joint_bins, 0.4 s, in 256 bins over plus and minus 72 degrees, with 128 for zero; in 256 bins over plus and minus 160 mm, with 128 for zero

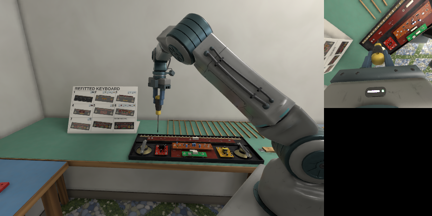R joints -31 47 -65 79 46 82 49, 634 -32 231, 0 6 -100, -99 -13 -1, 31. Torso joints 493. Base. Camera 45 465 445, 71 -63 -30, -66 -75 1

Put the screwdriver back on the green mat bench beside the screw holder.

141 114 132 146 117 130 75 52 129 128 128 128
